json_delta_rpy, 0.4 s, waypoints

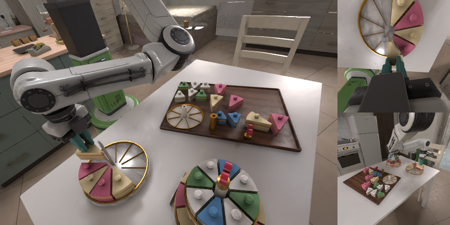R 489 -393 125, 0 0 -100, 27 -96 0, 16. Base. Camera 894 -450 484, -50 56 -66, 80 60 -10

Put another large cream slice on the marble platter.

{"arm": {"position": {"x": 0.6, "y": 0.8, "z": -22.8}, "rotation": {"roll": 0.0, "pitch": 0.0, "yaw": -0.1}, "grip": 0.12}, "base": {"forward": 0.1, "left": 0.0, "turn_left": 0.0}}
